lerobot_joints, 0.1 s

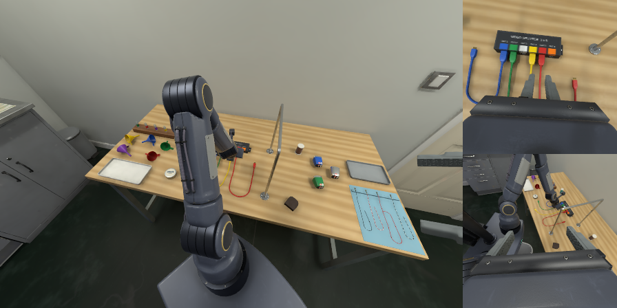R joints -24 3 -4 84 35 93 91, 329 -44 522, -18 79 -59, 94 32 14, 110. L joints 34 23 -7 121 23 -17 146, 417 492 93, 51 36 -78, 59 -81 0, 21. Torso joints 549. Camera 23 60 741, 43 50 -75, 76 -65 0
{"right_j1.pos": -23.6, "right_j2.pos": 2.7, "right_j3.pos": -4.1, "right_j4.pos": 83.6, "right_j5.pos": 34.9, "right_j6.pos": 92.7, "right_j7.pos": 90.6, "right_grip.pos": 100, "left_j1.pos": 33.7, "left_j2.pos": 22.8, "left_j3.pos": -6.9, "left_j4.pos": 121.1, "left_j5.pos": 23.0, "left_j6.pos": -16.7, "left_j7.pos": 146.1, "left_grip.pos": 19, "t1.pos": 549.5}

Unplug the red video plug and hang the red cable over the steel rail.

{"right_j1.pos": -23.5, "right_j2.pos": 2.8, "right_j3.pos": -4.1, "right_j4.pos": 83.6, "right_j5.pos": 34.9, "right_j6.pos": 92.7, "right_j7.pos": 90.6, "right_grip.pos": 100, "left_j1.pos": 36.3, "left_j2.pos": 27.0, "left_j3.pos": -4.5, "left_j4.pos": 119.1, "left_j5.pos": 20.9, "left_j6.pos": -18.9, "left_j7.pos": 147.7, "left_grip.pos": 19, "t1.pos": 549.5}
